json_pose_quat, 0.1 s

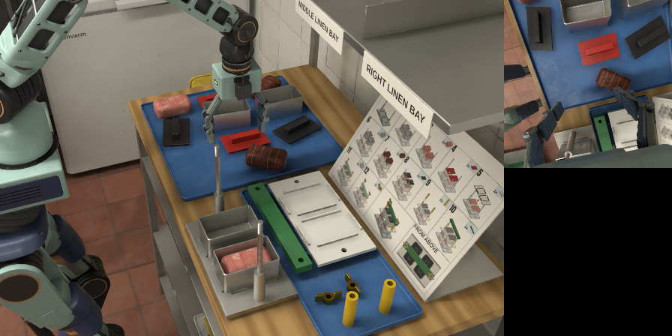R 498 -40 130, 0 6 -100, 100 0 0, 112. Base. Camera 102 -1122 970, 29 72 -64, 93 -37 0
{"arm": {"position": [0.498, -0.040, 0.130], "rotation": [0.020, -0.708, -0.706, -0.021], "gripper": 0.112}, "base": [0.000, 0.000, 0.000]}

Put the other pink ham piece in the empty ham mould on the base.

{"arm": {"position": [0.486, 0.022, 0.125], "rotation": [0.027, -0.704, -0.709, -0.027]}}
